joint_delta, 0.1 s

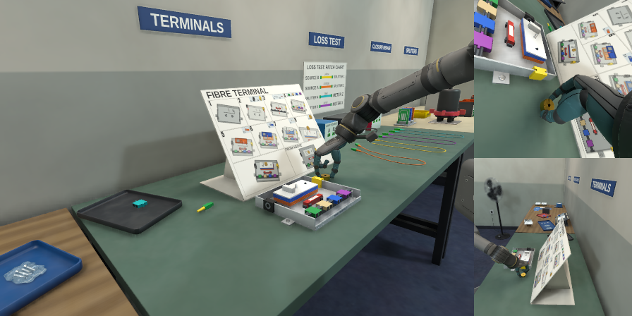R joints 101 88 57 54 -27 51 -81, 294 -482 19, 0 0 -100, 99 12 0, 13, tips 13 22 105, 13 58 106, 5 37 62. Torso joints 578. Base. Camera 410 302 292, 18 -95 -27, -98 -17 -5

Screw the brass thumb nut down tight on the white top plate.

R501499500500500501500487t501510497i501492498m500500497 B500500500
